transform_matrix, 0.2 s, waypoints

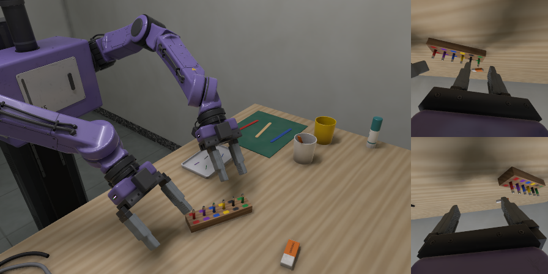R 715 -192 70, 74 0 -67, 0 100 0, 94. L 751 6 75, 58 -34 -74, 52 85 1, 40. Camera 1020 -508 521, -47 72 -51, 85 53 -5
right matrix: -0.669 0.003 0.743 0.715 0.002 1.000 -0.002 -0.192 -0.743 0.001 -0.669 0.070; gripper: 0.094
left matrix: -0.632 0.519 0.576 0.751 0.394 0.855 -0.338 0.006 -0.668 0.013 -0.744 0.075; gripper: 0.040

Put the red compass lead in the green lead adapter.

left matrix: -0.603 0.560 0.569 0.746 0.503 0.820 -0.274 0.013 -0.620 0.121 -0.776 0.078
